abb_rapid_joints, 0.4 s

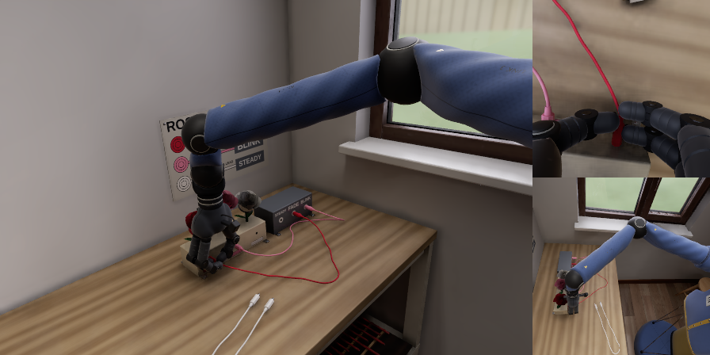R joints 98 10 -111 75 -71 11 43, 889 41 36, 4 1 -100, -38 92 0, 0, tips 0 -14 159, 15 6 160, -15 11 161. Torso joints 596. Base. Camera 126 243 583, 84 -39 -37, -44 -89 -6
MoveAbsJ [98.3,9.8,-111.3,74.6,-71.2,11.2,43.0], vmax, fine, tool0;
g_MoveTo 0.0;
Set_thumb [0.0,-13.6,158.5];
Set_index [15.2,6.0,159.6];
Set_middle [-15.2,11.4,160.5];
Set_torso [596.2];
Set_base [0.0,0.0,0.0];

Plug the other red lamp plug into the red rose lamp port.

MoveAbsJ [98.5,10.4,-111.0,75.8,-71.4,10.9,43.5], vmax, fine, tool0;
Set_thumb [0.0,-8.2,155.5];
Set_index [15.2,3.0,157.5];
Set_middle [-15.2,5.2,157.8];
Set_base [0.4,0.2,0.1];
